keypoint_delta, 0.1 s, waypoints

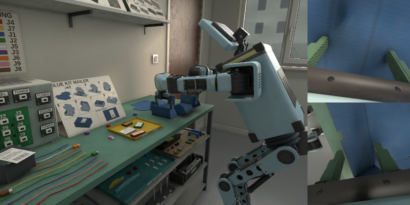R 273 365 1400, -5 100 3, -81 -6 58, 58. L 82 424 1484, 13 97 18, 81 0 -58, 110. Base. Camera 441, 0 26 97, 100 0 0

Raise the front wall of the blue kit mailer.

R517510488502502498489498508 L500512500501499498500500497 B500500500
